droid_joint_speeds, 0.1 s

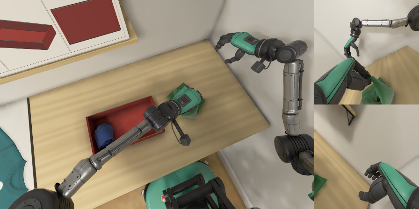R joints 29 28 9 107 43 -75 -12, 588 -311 197, 33 10 -94, 90 26 35, 50, tips 15 14 124, 21 79 125, 4 79 125, -13 80 122, -28 82 110. L joints 83 34 -93 106 78 -18 -2, 453 -123 138, 12 -46 -88, -25 85 -47, 0, tips 15 -38 125, 20 -51 126, 5 -50 125, -12 -47 122, -28 -48 109. Torso joints 240. Base. Camera 300 103 676, 35 -14 -93, -38 -93 0

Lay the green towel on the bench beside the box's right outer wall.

[0.00, 0.00, 0.00, 0.00, 0.00, 0.00, 0.00, 0.48, 0.000, 0.000, 0.000, 0.000, 0.000, 0.000, 0.000, 0.000, 0.000, 0.000, 0.000, 0.000, 0.000, 0.000, 0.000, -0.34, 0.05, 0.09, 0.22, -0.84, -0.23, 0.60, 1.00, 0.000, 0.000, 0.000, 0.000, 0.000, 0.000, 0.000, 0.000, 0.000, 0.000, 0.000, 0.000, 0.000, 0.000, 0.000, 0.000, 0.000, 0.000, 0.00]
